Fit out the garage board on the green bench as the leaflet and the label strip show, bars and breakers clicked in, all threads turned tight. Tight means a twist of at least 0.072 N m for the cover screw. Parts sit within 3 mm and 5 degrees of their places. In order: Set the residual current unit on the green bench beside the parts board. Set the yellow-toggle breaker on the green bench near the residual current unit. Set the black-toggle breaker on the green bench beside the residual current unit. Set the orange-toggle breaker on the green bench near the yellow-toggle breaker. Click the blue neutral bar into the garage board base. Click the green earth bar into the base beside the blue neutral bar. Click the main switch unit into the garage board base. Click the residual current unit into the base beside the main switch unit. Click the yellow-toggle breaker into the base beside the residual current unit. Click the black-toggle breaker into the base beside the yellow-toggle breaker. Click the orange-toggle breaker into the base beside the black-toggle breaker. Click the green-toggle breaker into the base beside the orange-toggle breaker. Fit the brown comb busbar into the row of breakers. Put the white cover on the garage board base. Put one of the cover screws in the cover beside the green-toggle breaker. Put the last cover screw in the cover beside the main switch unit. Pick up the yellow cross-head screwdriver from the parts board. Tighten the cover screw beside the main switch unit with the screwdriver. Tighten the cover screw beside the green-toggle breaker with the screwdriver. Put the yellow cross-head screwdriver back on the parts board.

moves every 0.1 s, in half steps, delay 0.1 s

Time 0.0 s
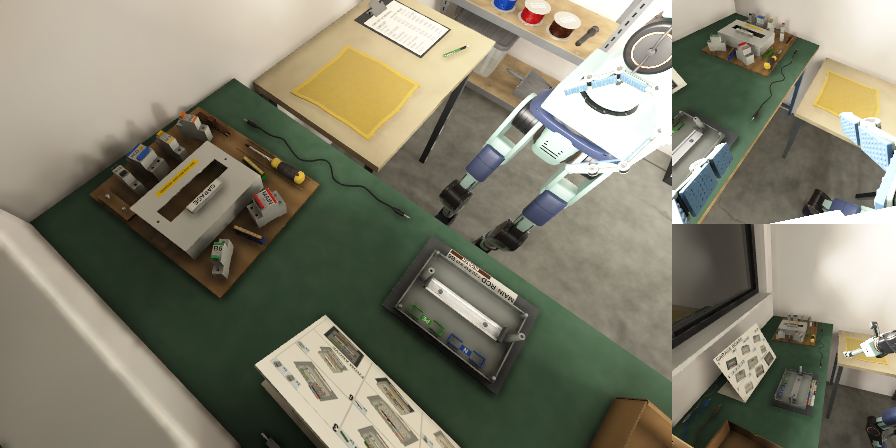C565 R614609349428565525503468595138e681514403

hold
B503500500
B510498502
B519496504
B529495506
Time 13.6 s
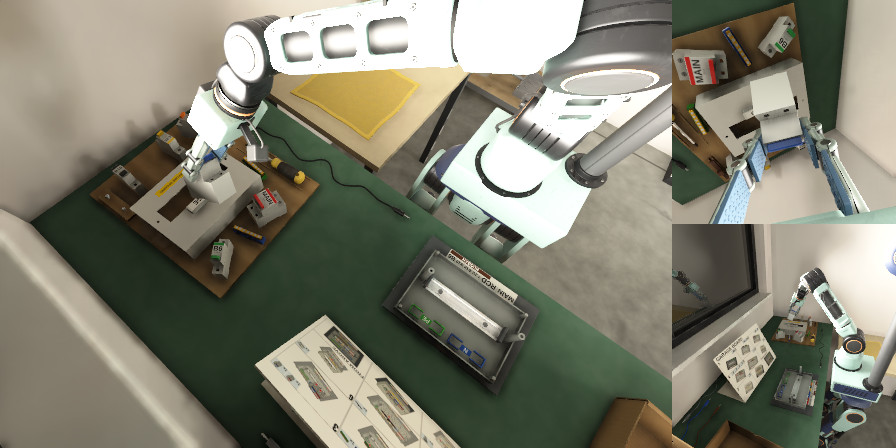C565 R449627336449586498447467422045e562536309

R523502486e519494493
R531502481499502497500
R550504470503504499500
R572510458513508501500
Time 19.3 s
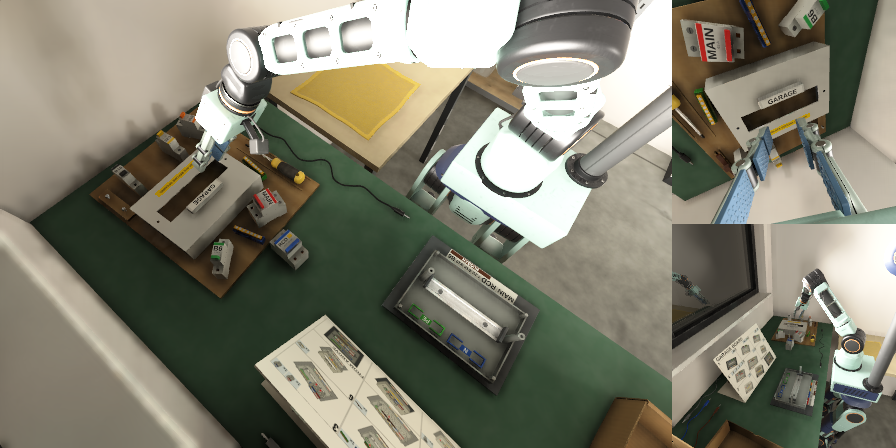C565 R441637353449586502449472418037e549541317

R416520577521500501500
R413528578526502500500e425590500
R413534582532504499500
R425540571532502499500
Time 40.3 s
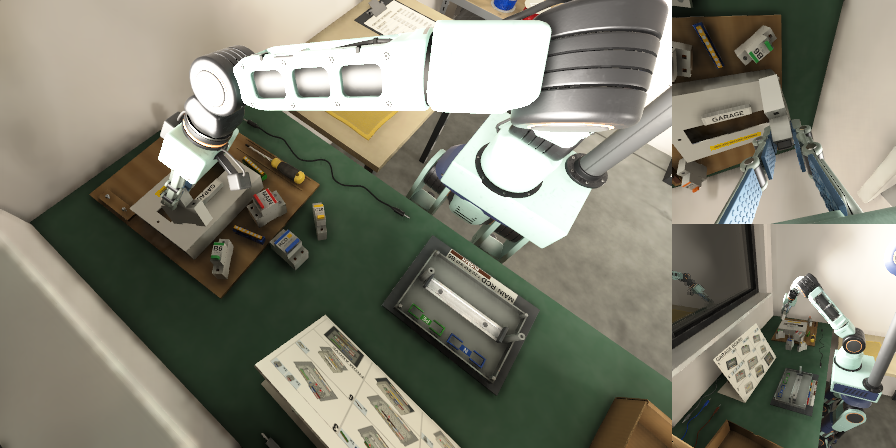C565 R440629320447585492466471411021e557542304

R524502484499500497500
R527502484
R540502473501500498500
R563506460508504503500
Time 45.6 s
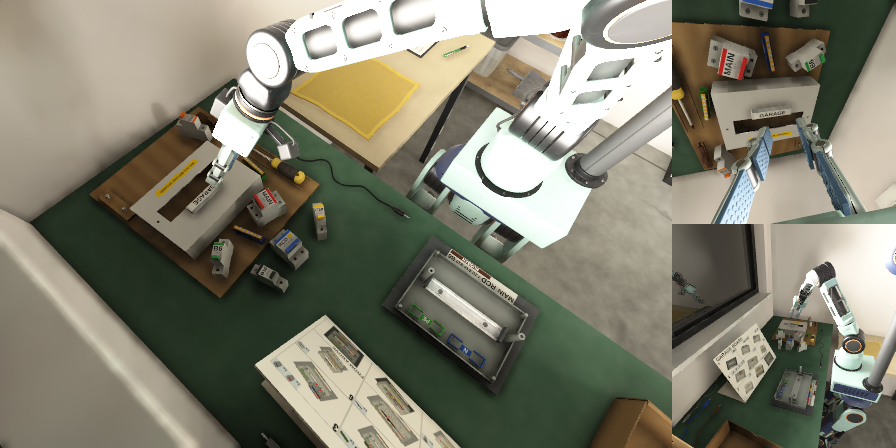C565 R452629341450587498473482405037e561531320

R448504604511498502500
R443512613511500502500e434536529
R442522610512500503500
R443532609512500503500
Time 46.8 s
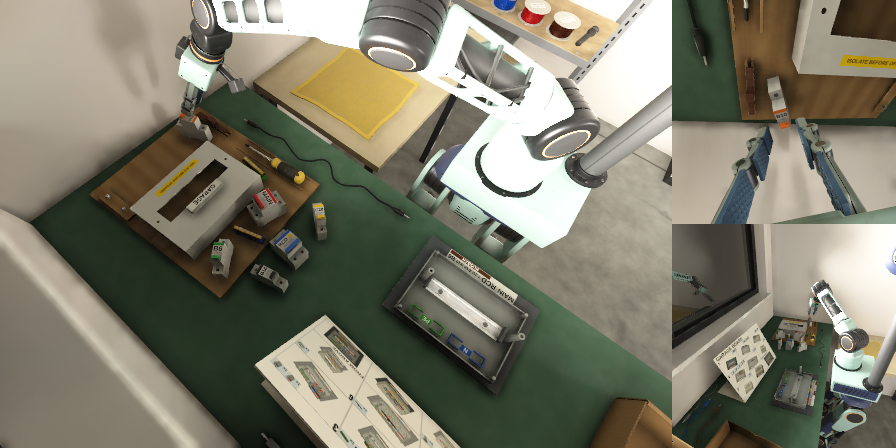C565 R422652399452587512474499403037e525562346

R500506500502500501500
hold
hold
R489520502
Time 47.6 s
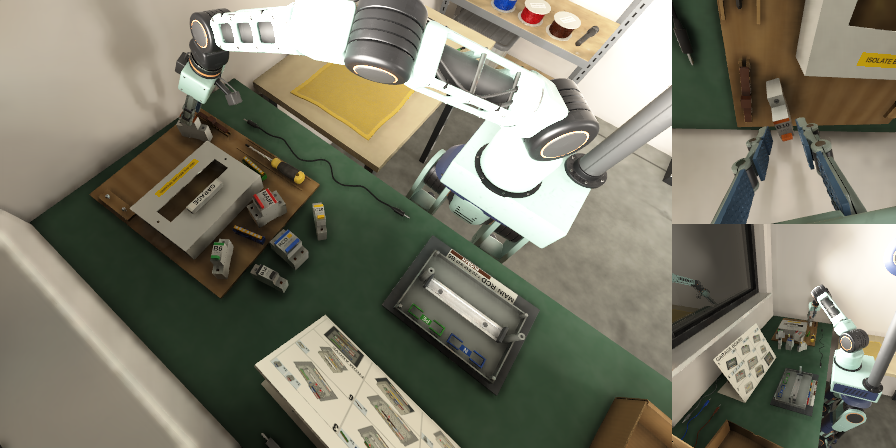C565 R417662401452587513474500403037e520572349

R483530504
R492516502
hold
hold
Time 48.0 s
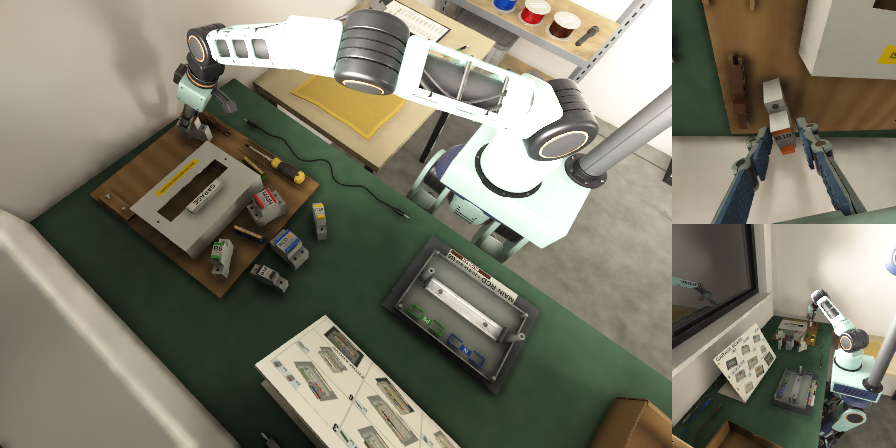C565 R414668402452587513474500403037e519576351

hold
hold
R500500500502500501463
hold
hold
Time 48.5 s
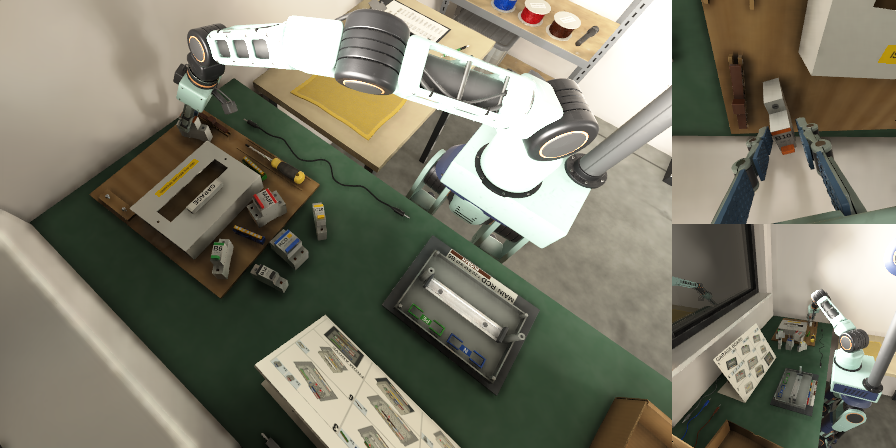C565 R414667402451586513474500403034e519576350

hold
hold
hold
hold
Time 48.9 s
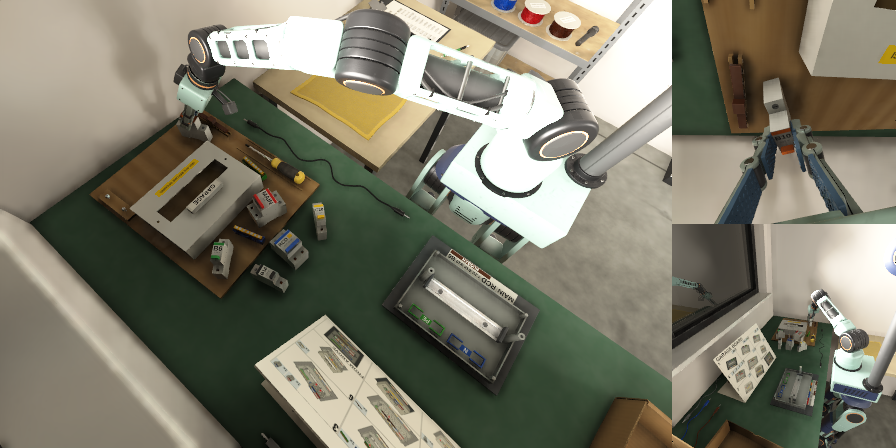C565 R414667402451586513474500403022e519576350

hold
hold
hold
R500474500
R500448500
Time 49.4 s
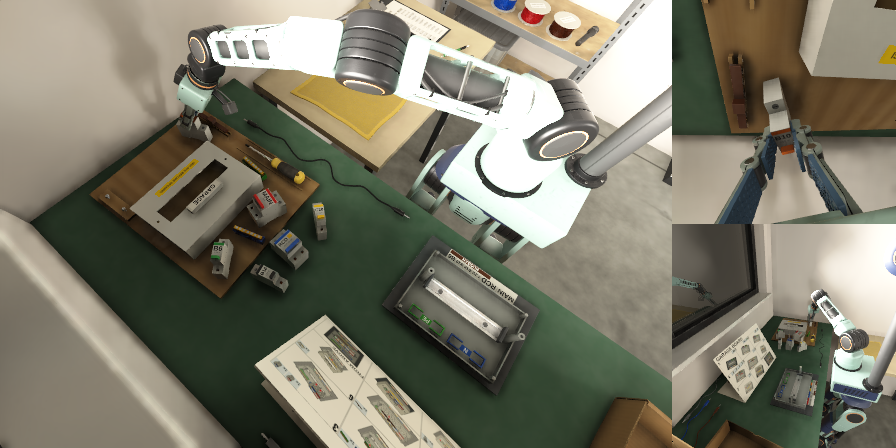C565 R414667402451586513474500403021e519576350

R500420500
R500408500
R501402498500498500500e514464492
R505408492501494498500
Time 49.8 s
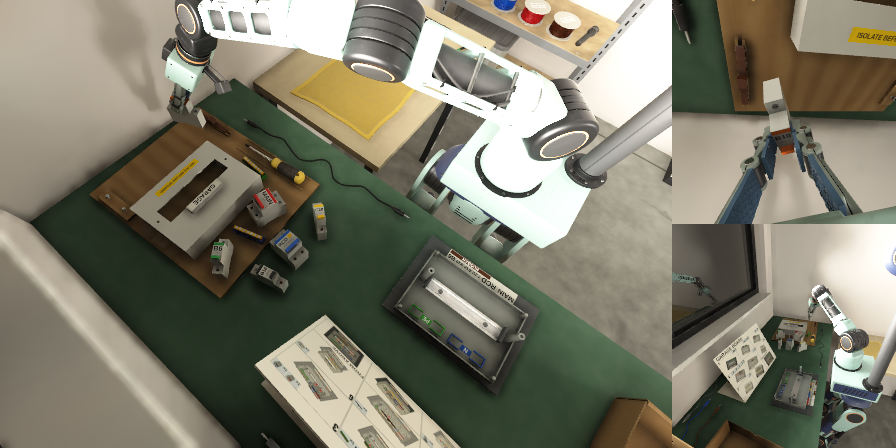C565 R414647401451586513475500403021e522567349

R517422466506484499500
R534438439510474499500
R551456412515462498500
R560472398521454497500
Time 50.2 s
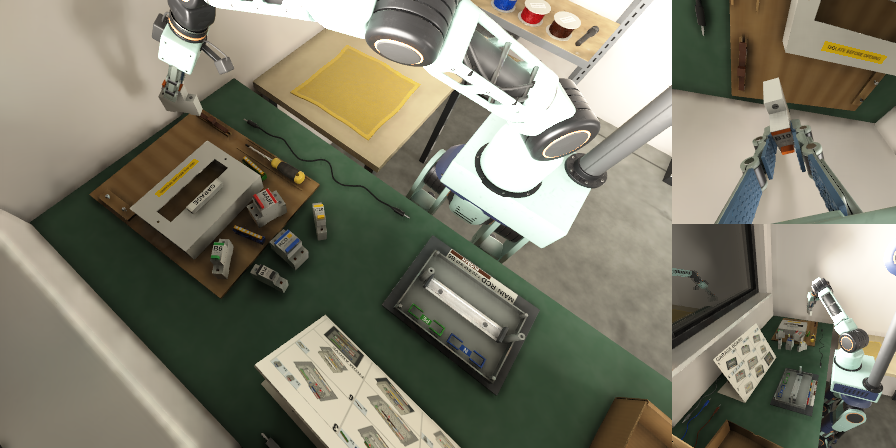C565 R419634392450586511489506401021e528557344

R566480392521450497500
R572484394519450496500e573432459
R577488397520450494500
R580492399520450494500
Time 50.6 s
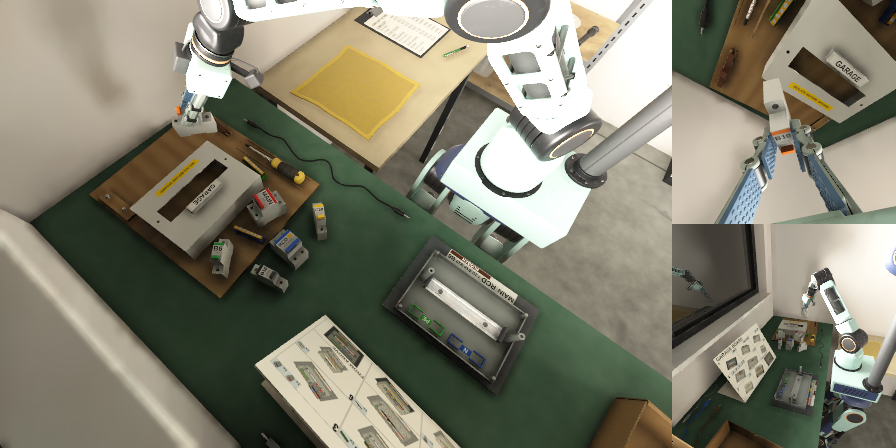C565 R436630367448585505530524408021e547537332

R584494401519450493500
R590498406519450493500
R593500409517450492500
R597500414517450492500
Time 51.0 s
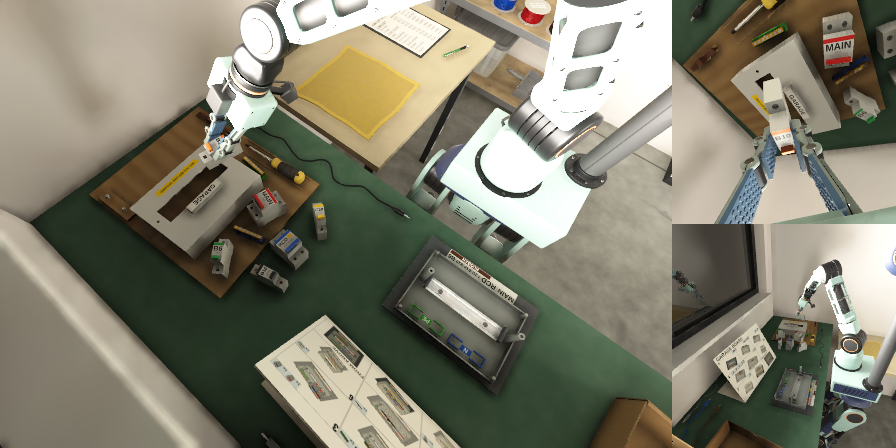C565 R455629346451587498562534429021e565526330

R600502421517448492500
R602504425513448491500e568470517
R604506429509448486500
R604508436503448481500
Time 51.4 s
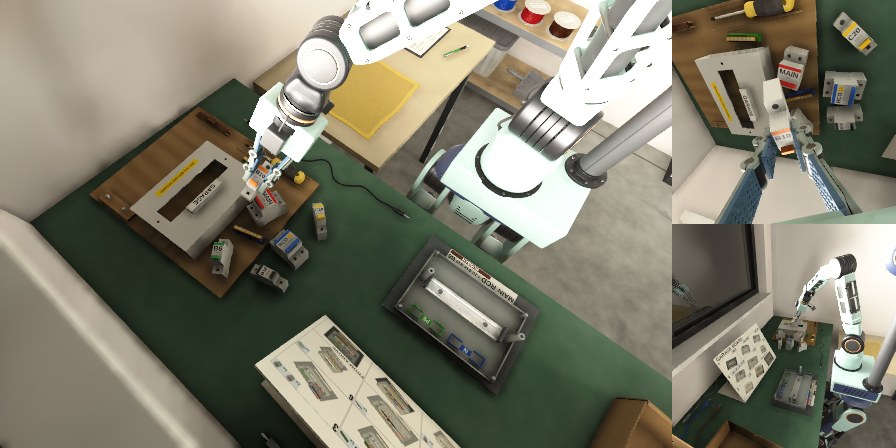C565 R477630329459590490586535462021e580518335

R599512444496448476500
R591514453488452474500
R588516458480454471500
R582516464476456471500
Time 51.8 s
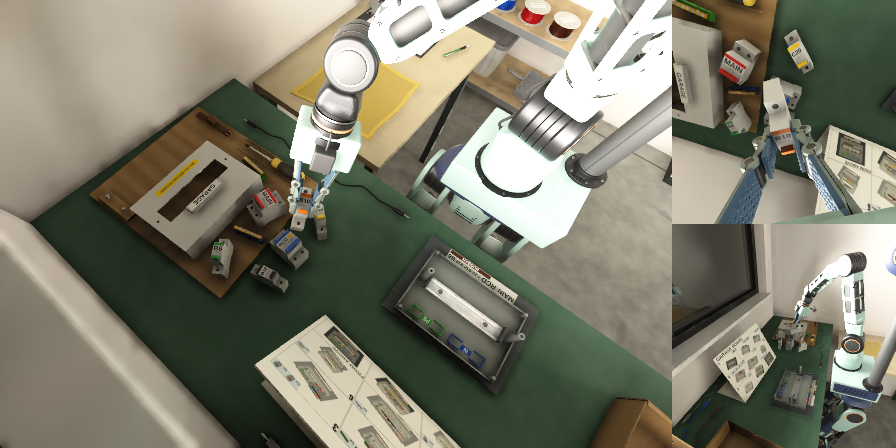C565 R496632319479594475598520491021e584517339

R578516466473456471500
R571520467473460476500
R553538476477472483500
R533558485486482489500
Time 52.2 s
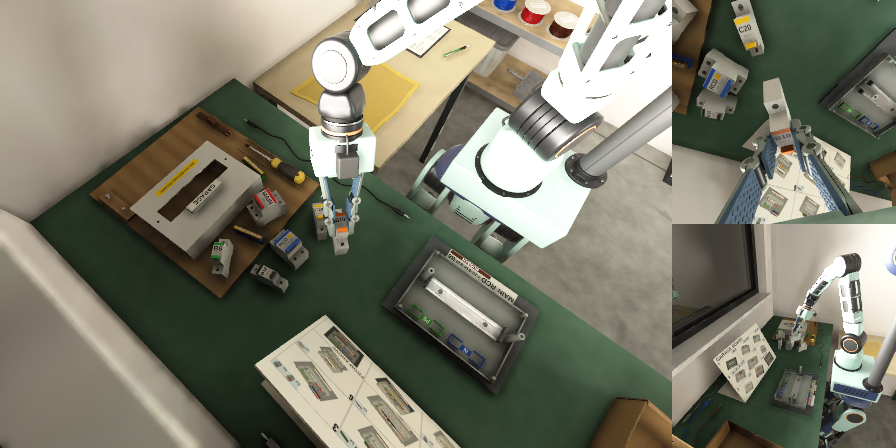C565 R513638312508589454598502522021e575520338

R516572493493490493500
R506578499
R502578501
R500574500e449532480
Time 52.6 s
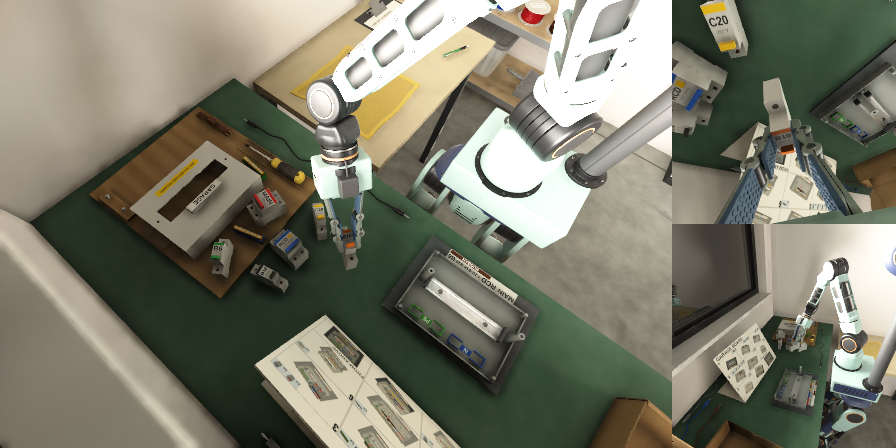C565 R516655311514586452596500526021e561526335

R499564502e454530483
R499550502e464526489
R501528503
hold
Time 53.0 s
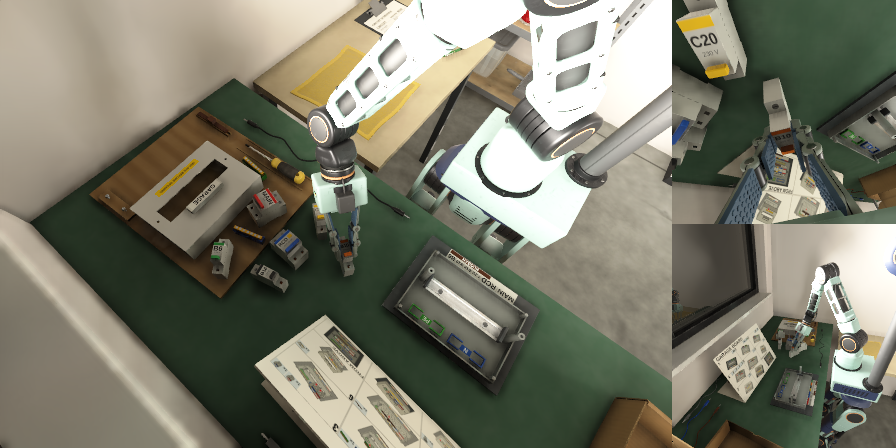C565 R516666311513587452597500526021e553532332

hold
hold
R498510499
R499522497
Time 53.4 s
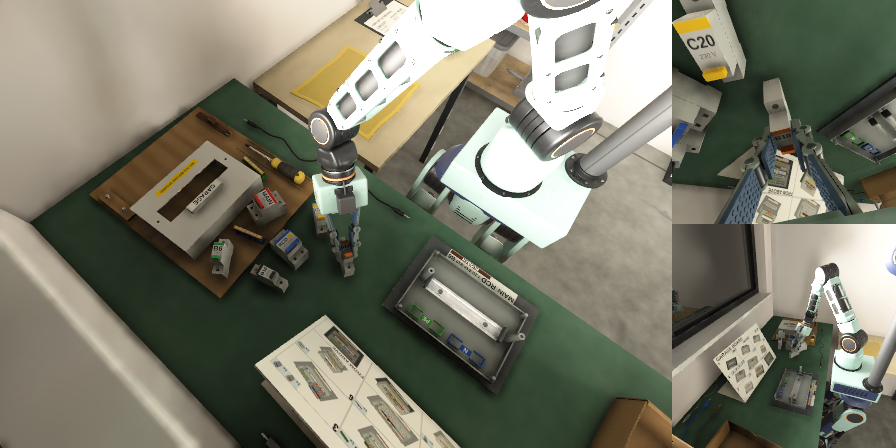C565 R516666311513587452597500526021e553532332

R499522497
R500516500
hold
R500504500
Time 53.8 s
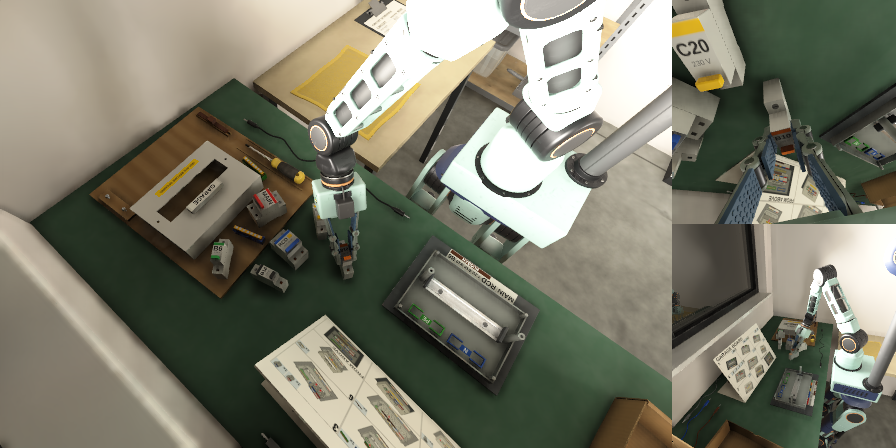C565 R516670310513587452597500526021e550534332

hold
hold
R500502500500500500515
R500500500
hold
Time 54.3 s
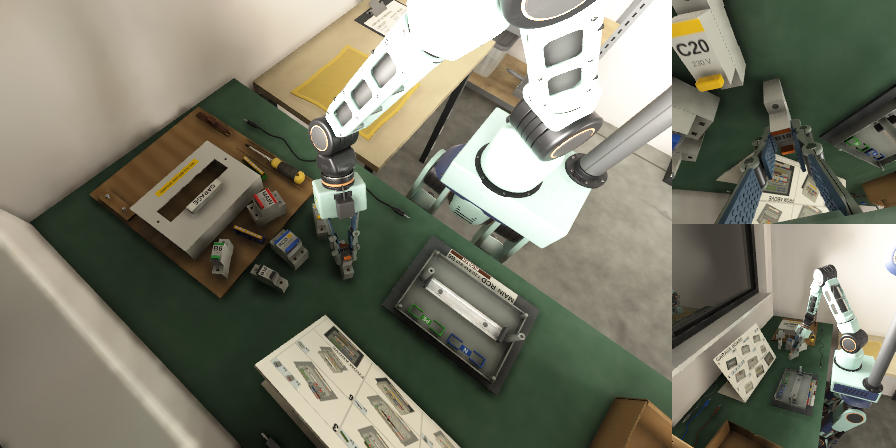C565 R516670310513587452597500526029e550534332

R500498500
hold
hold
hold
R500474500
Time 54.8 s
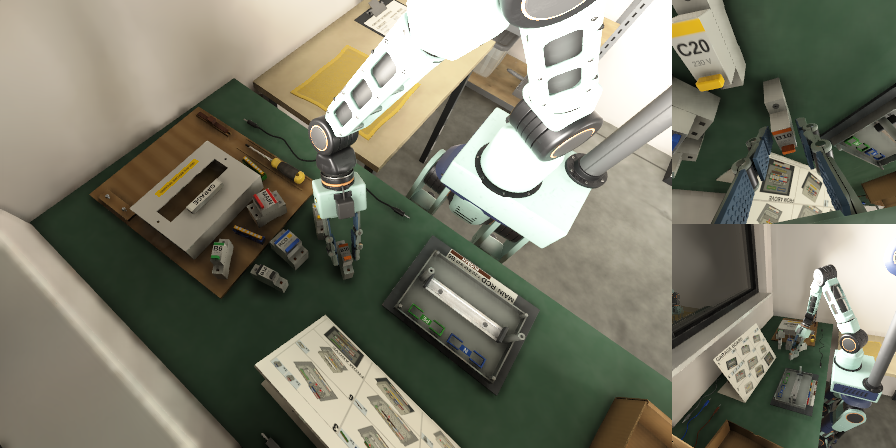C565 R516670310513587452597500526037e550534332

R500448500
R500426500500502500500
R496418500501504498500
R482426503507516497500
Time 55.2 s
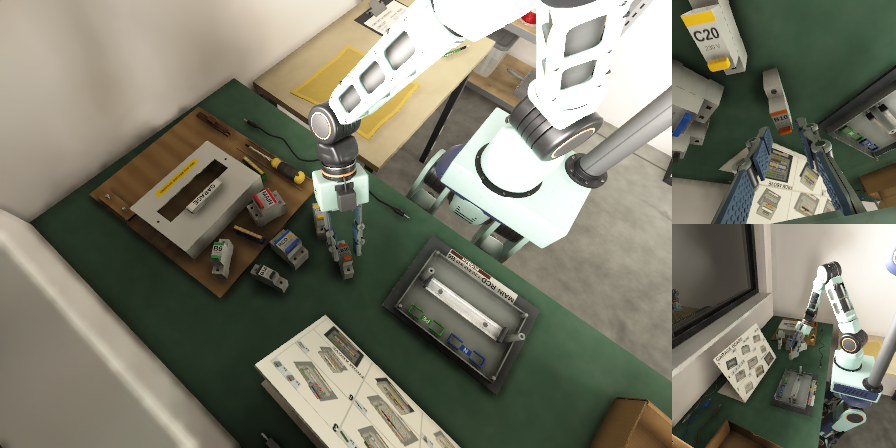C565 R515658310512587452597500525037e561526334

R465444504513530494500
R450470504519542493500
R442492506520548494500
R439502507519552496500e501506468
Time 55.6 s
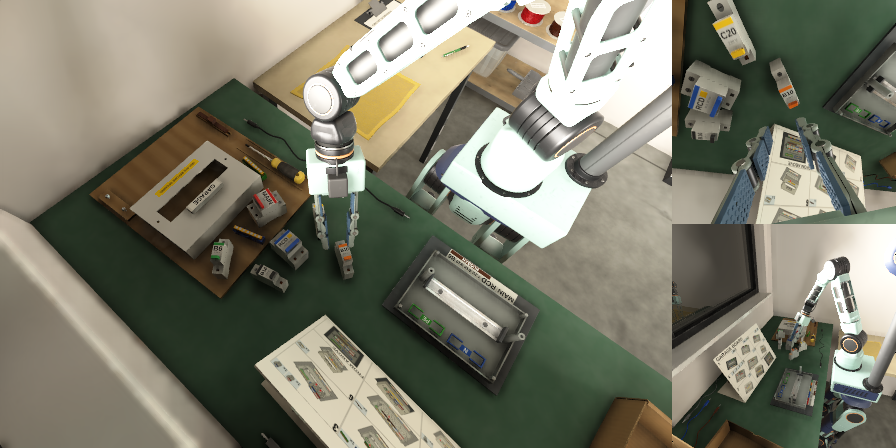C565 R507648311505591459600495500037e568524332

R441502508518554497500
R442500506517554499500
R441500508516554501500
R441502508512556503500
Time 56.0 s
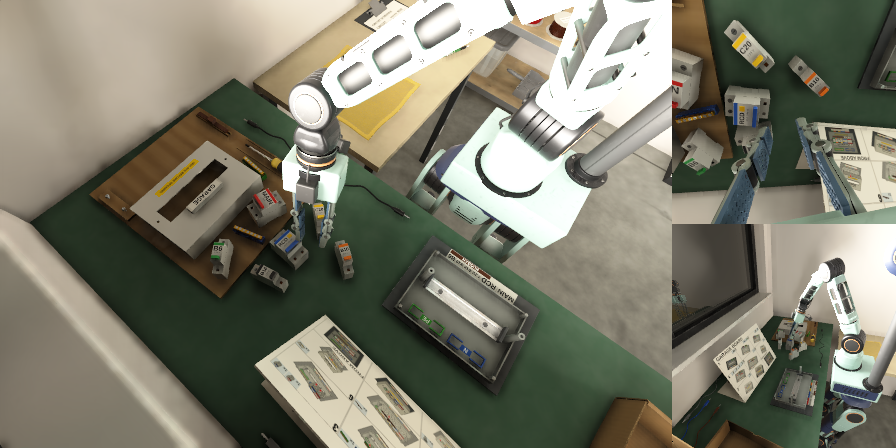C565 R496648312494595471594495466037e567525327

R439502507510556506486
R441500508509556508500
R441500508509556508500e498524447
R441500508506556509500e497530441
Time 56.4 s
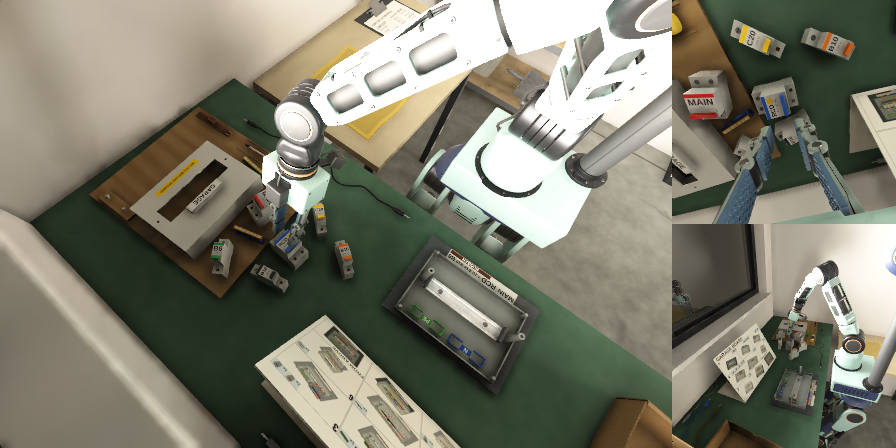C565 R483648314481597483572502431025e567528319

R439500507504556512500
R439500507502554515500
R442500506501554517500
R441500508500554519500
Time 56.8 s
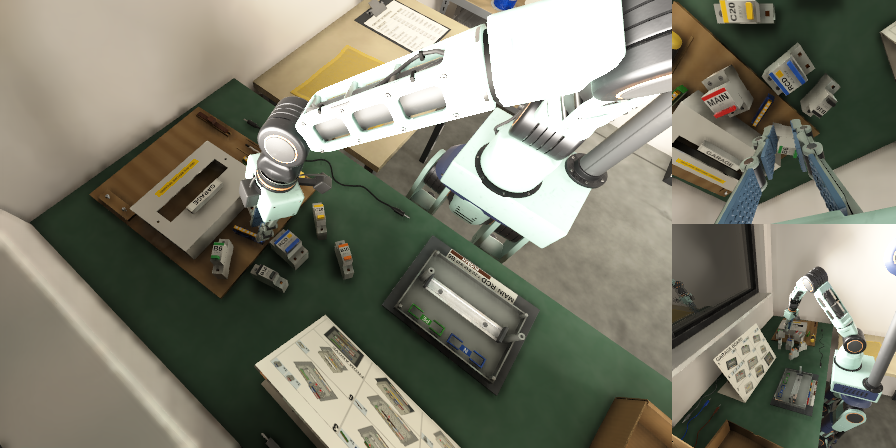C565 R470648316470595497537509408023e565535306

R441500508499554521500
R441500508496552521500
R442500506495550523500
R444500507494548525500e495564445
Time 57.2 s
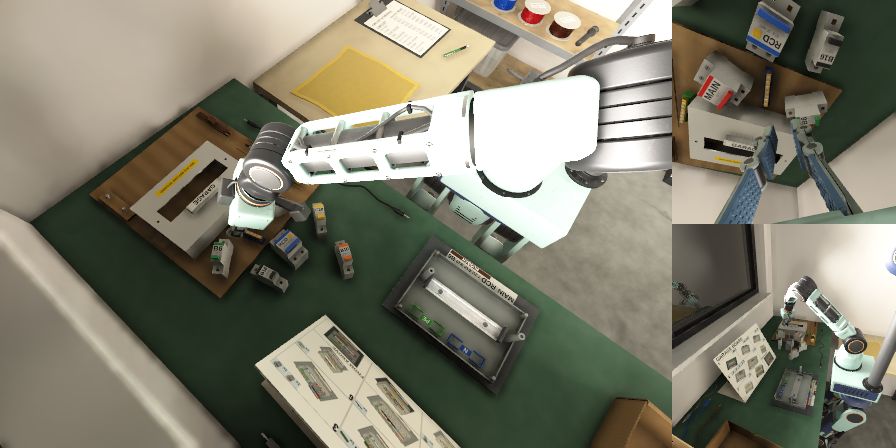C565 R455648317457589512492509401023e563549292

R449498506494544525500
R462498504494532520500
R473500505496522514500
R486500503497512508500
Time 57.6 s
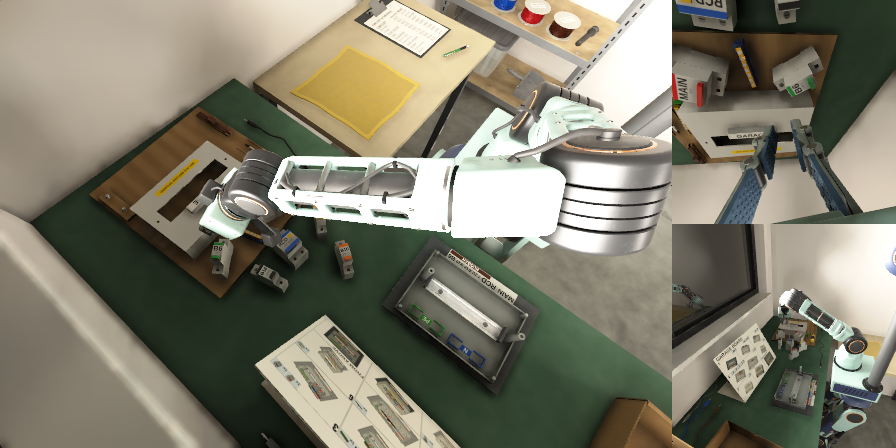C565 R446648318448583521463501407023e562560284

hold
hold
hold
hold
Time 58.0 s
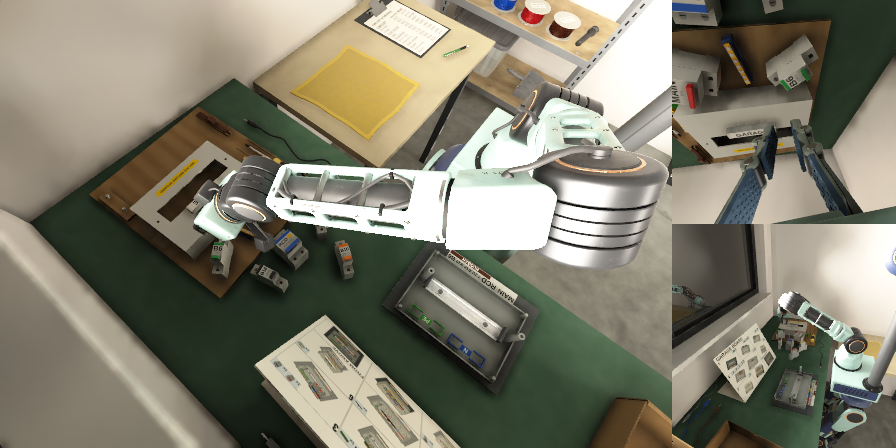C565 R445648318447582523460500408023e562560283

B495505500
R500500500 B488513500
B480521500
B475526500
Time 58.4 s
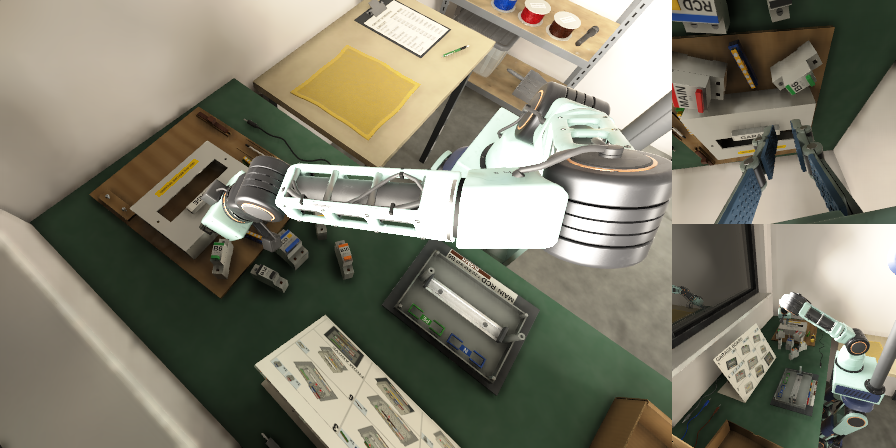C565 R449648319447582523460500408023e565561284

B473528500
B474527500
B478523500
B485516500
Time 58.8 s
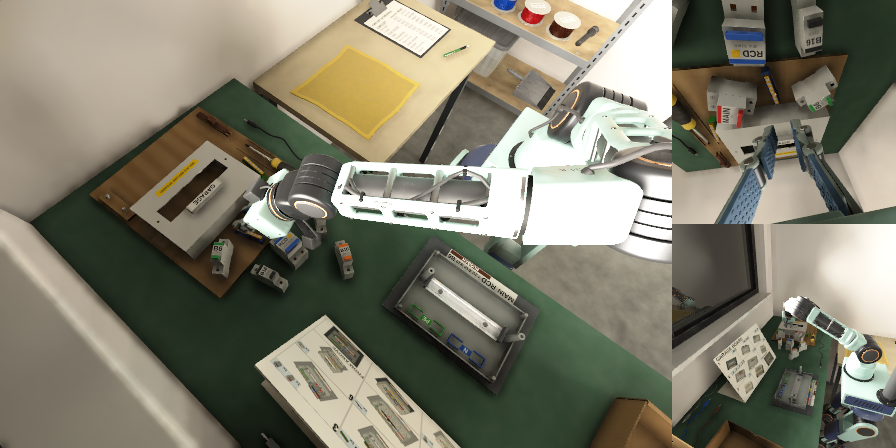C565 R467647320447582523460500408023e584560285

hold
hold
hold
hold
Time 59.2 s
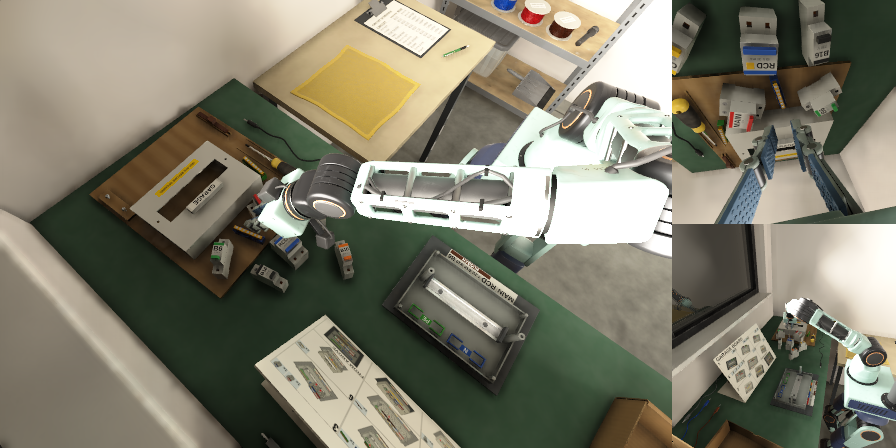C565 R469648320447582523460500408023e587560285

hold
hold
hold
R499522502
R496544502
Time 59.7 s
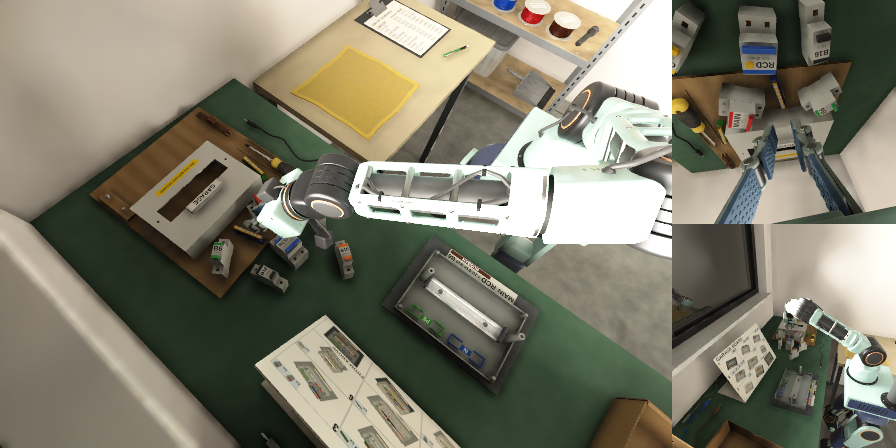C565 R469649320447582523460500408023e586561285

R493562503500498500500
R492568505
R490570508
R486566508
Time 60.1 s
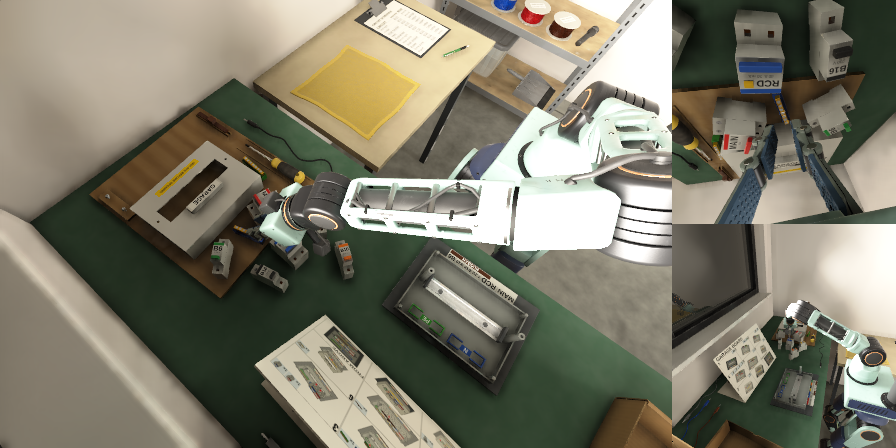C565 R468662321447582522461500408023e582565286

R480558509
R475548510
R477538509e471532508
R484526507
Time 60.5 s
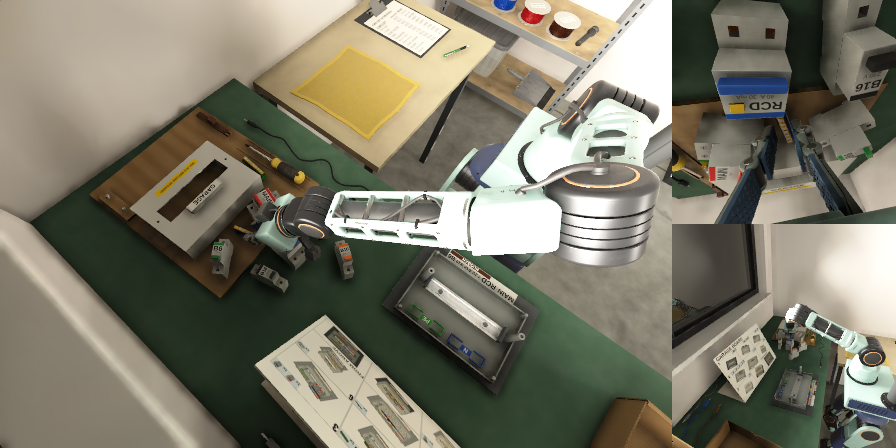C565 R463674323447582522461500408023e575572287

R491512504
hold
hold
hold
R500500500500500500477
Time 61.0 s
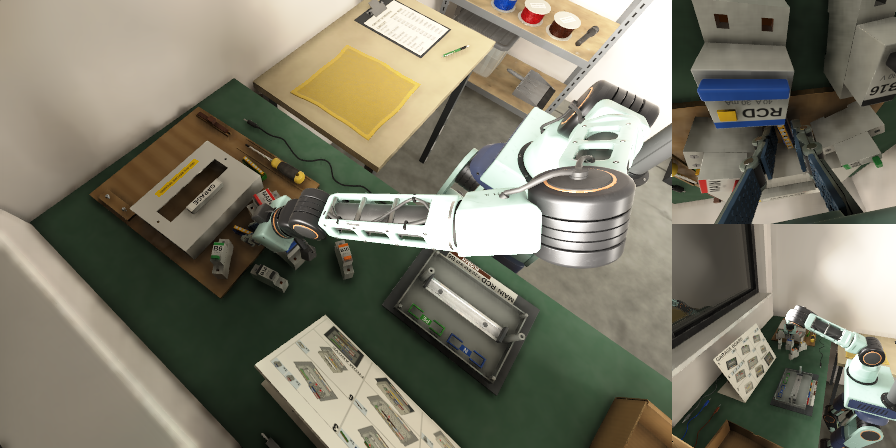C565 R462676324447582522461500408023e572575288

hold
hold
hold
hold
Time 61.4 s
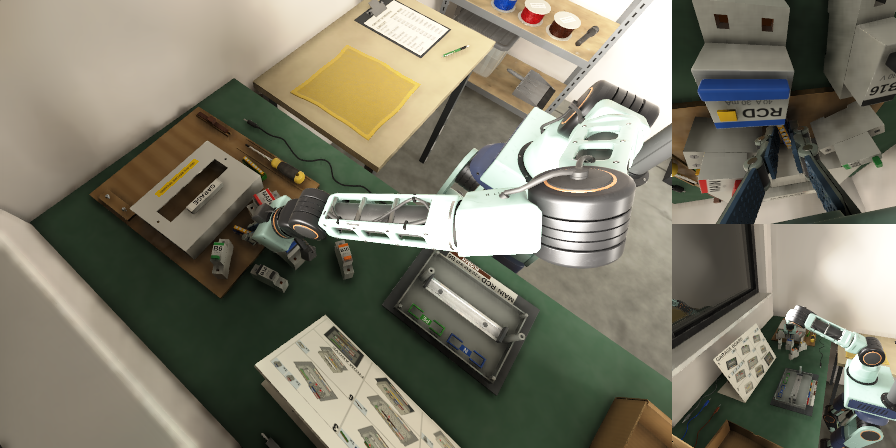C565 R462676324447582522461500408015e572575288

hold
hold
hold
R500476500
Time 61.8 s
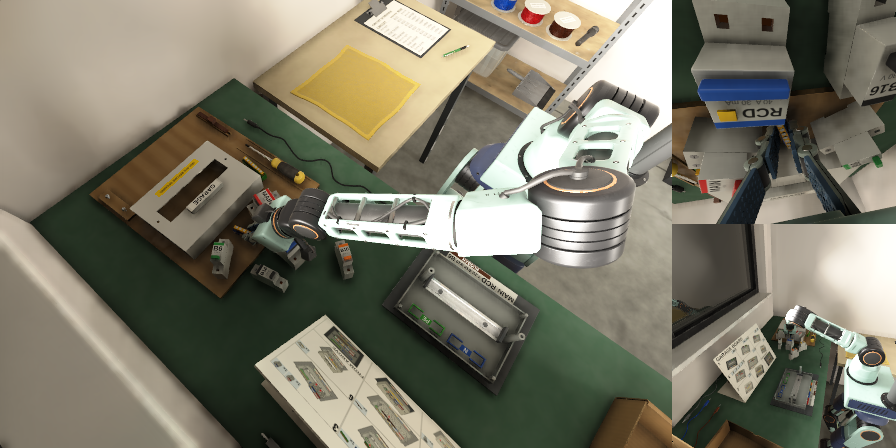C565 R462676324447582522461500408015e572575288

R500448500
R500422500
R501412498
R504408498
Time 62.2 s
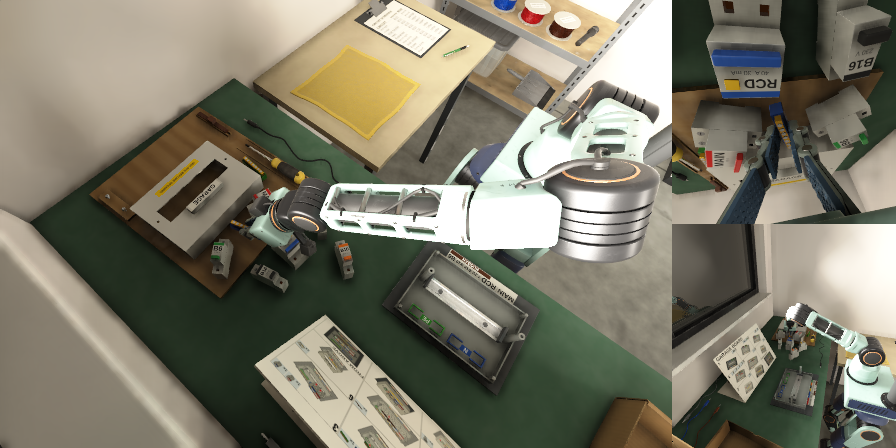C565 R462664324447582522461500408015e576567289

R509408496498498499500e529458502
R527420479492494495500
R552434459484488492500
R577452442478484491500
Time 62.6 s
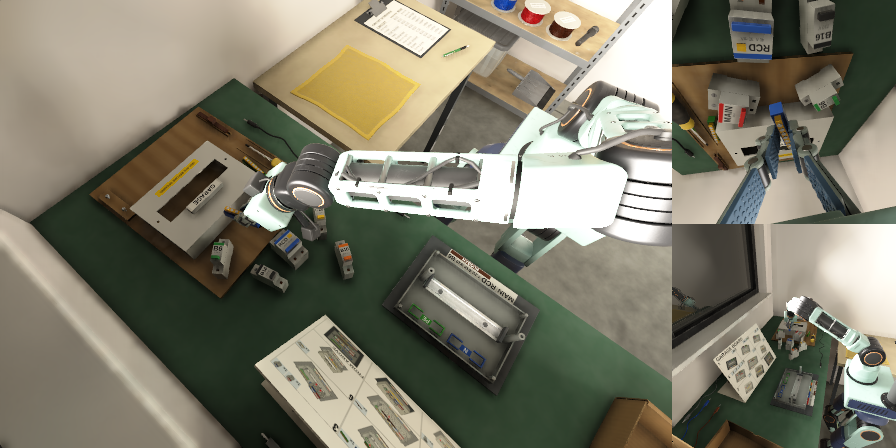C565 R466645320448584516464496407015e584554291

R594468429474480488500
R600476424476476490500e565418543
R600480424482474491500e564432541
R601488422490470494500
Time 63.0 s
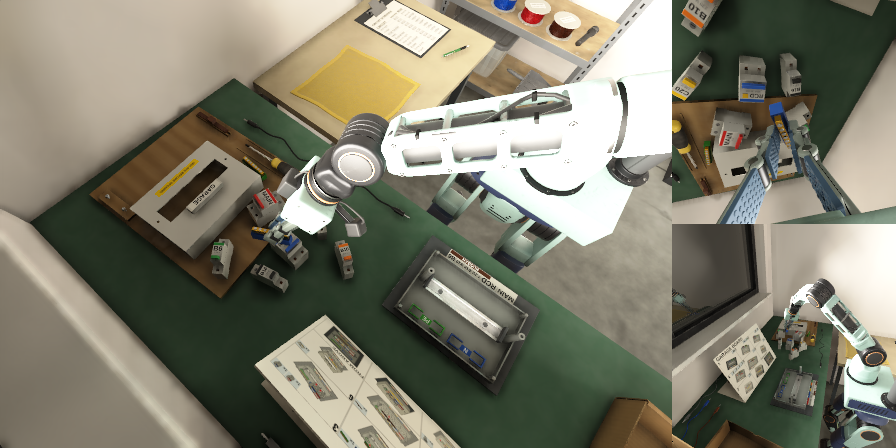C565 R486638306453588494479482404015e599536301

R601492422496466495500
R601494422499462497500
R602496425504460498500
R601498426507456500500e555472532
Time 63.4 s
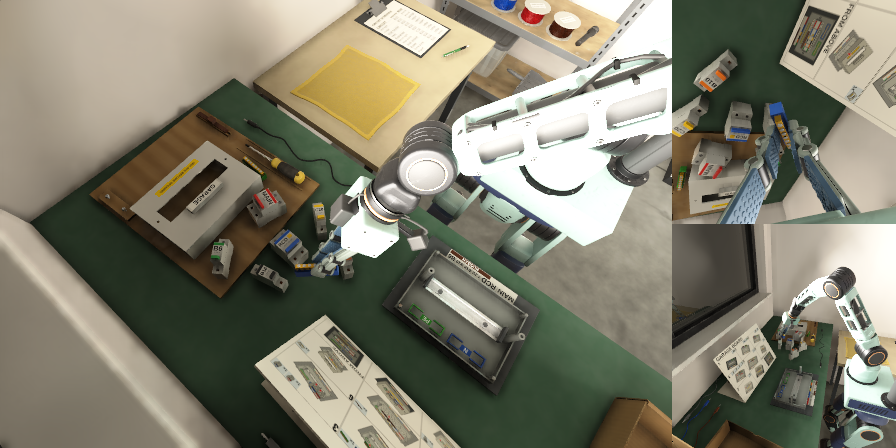C565 R508636289458589480504480402015e612525310

R599498425508450503500e551478532
R597498429511448505500e541480533
R593500431513446506500e533482530
R588500432511446505500e527486524
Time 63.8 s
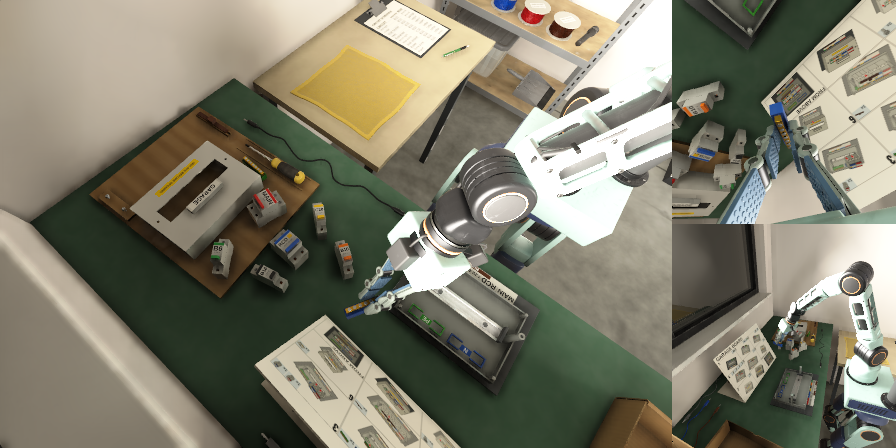C565 R527636275464589473535487407015e620522316

R584502437511446505500
R578502443510446506500
R574502447510446506500
R571502448510444506500
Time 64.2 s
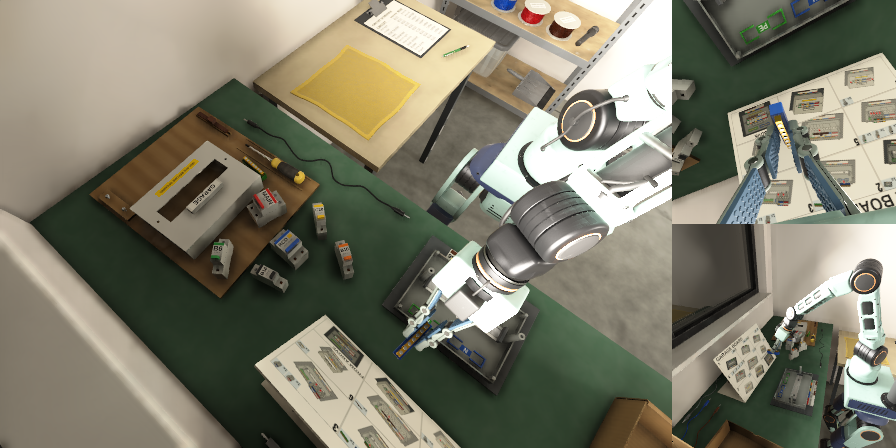C565 R548636260472590468573498432015e626519321

R567504450510444506500
R565504453508446505500
R564506455507446504500
R561506456505444503500
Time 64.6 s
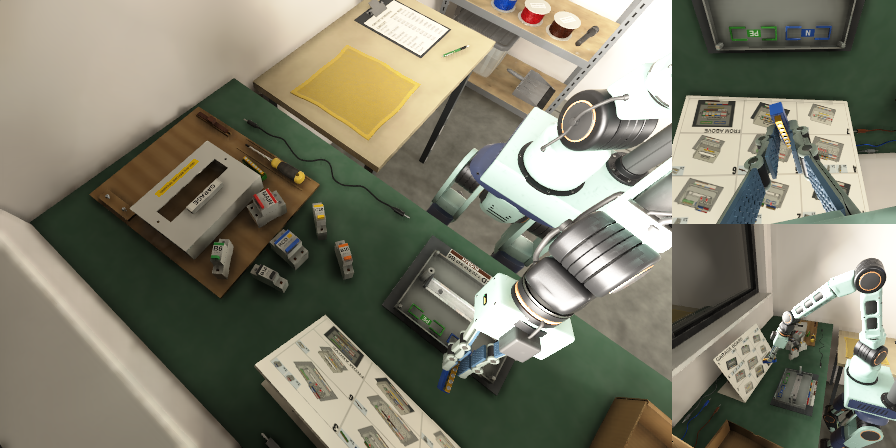C565 R562637249482592465594507467015e626519321

R560508457503444502500
R556510460502444501500e492508483
R552512462500444500500e491510477
R551512464498444499500
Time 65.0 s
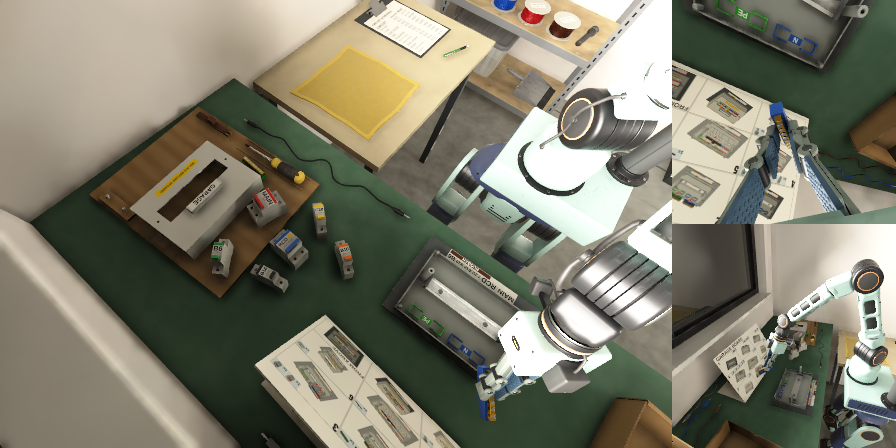C565 R575639240495593463599509509015e624521318

R548512464496444500500
R549514464494444498500
R548514464492444497500
R546512468489448498500
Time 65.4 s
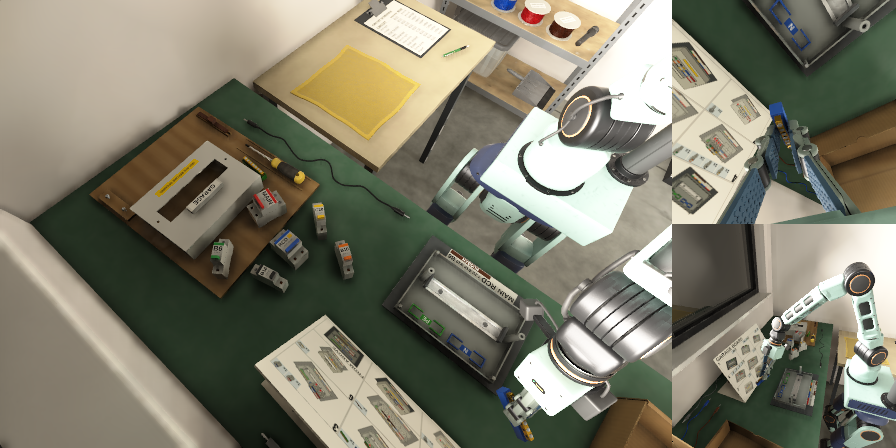C565 R586643233512592462587509549015e619523312

R541510472487454499500
R531508477489464498500
R521506485494476498500
R511502493496488500500
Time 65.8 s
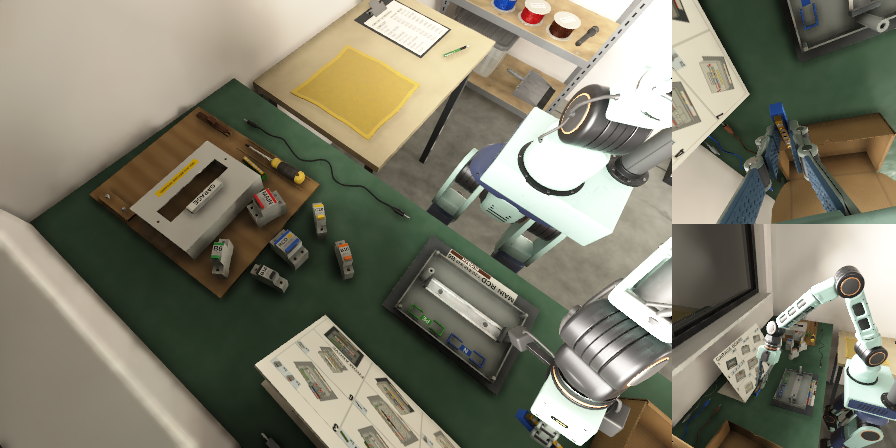C565 R594645227525589461568513572015e615526309

R504500498
hold
hold
hold
hold
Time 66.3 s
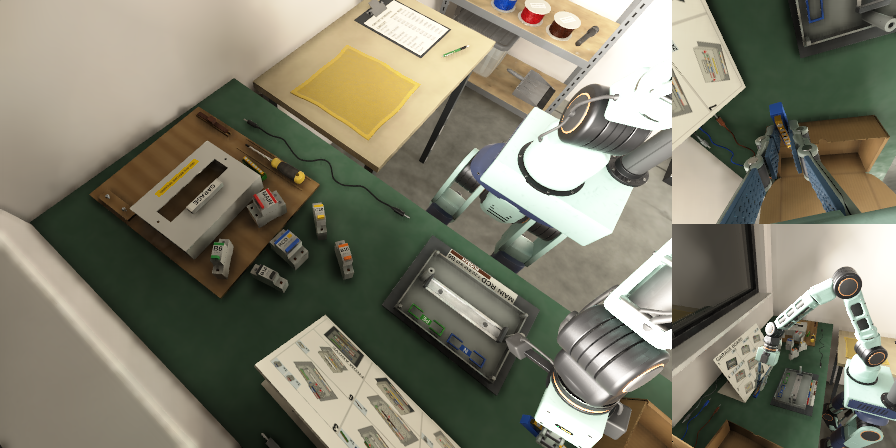C565 R595645226526588460566514574015e615526309

B498497500
B493491500
B487485500
B482480500
B477475500
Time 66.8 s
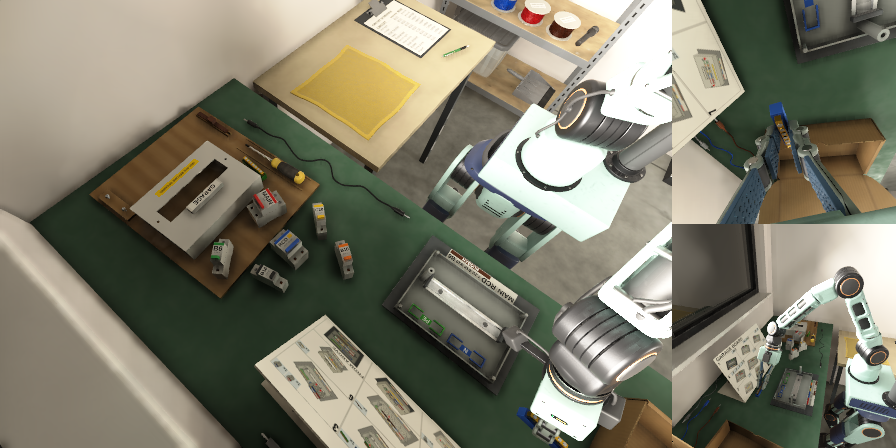C565 R594645232526588461566514574015e614526316

B474471500
B471467500
B470465500
B469465500
